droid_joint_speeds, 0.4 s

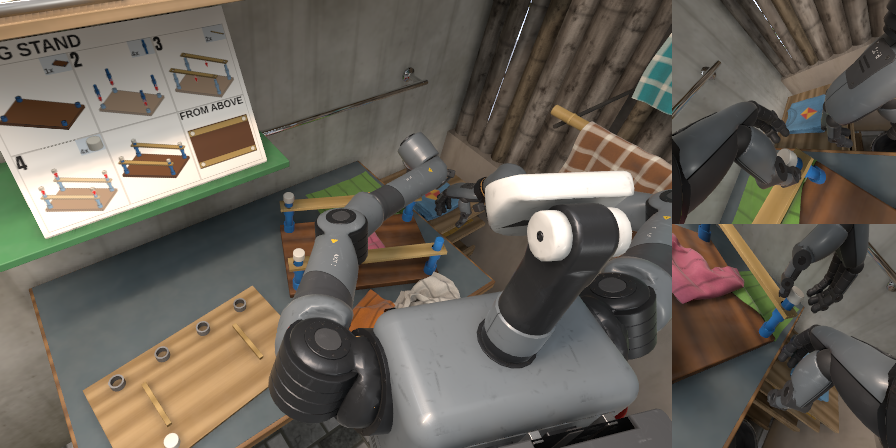R joints 66 78 -89 102 71 -26 25, 626 -289 876, 0 0 -100, 90 43 0, 46, tips 17 16 123, 26 78 124, 6 78 124, -15 78 121. L joints 81 -1 -70 43 53 -49 35, 700 -202 945, 7 -2 -100, -84 54 -7, 50, tips 17 -13 124, 27 -80 125, 6 -80 125, -16 -80 121. Torso joints 658. Base. Camera -156 283 1730, 67 -20 -71, -23 -97 7

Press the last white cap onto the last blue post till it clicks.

[0.00, 0.00, 0.00, 0.00, -0.01, 0.00, 0.01, 0.52, 0.000, 0.000, 0.000, 0.000, 0.000, 0.000, 0.000, 0.000, 0.000, 0.000, 0.000, 0.000, -0.12, -0.05, 0.41, 0.05, -0.32, -0.19, -0.14, 0.47, 0.000, 0.000, 0.000, 0.000, 0.000, 0.000, 0.000, 0.000, 0.000, 0.000, 0.000, 0.000, 0.003, 0.000, 0.000, 0.000]
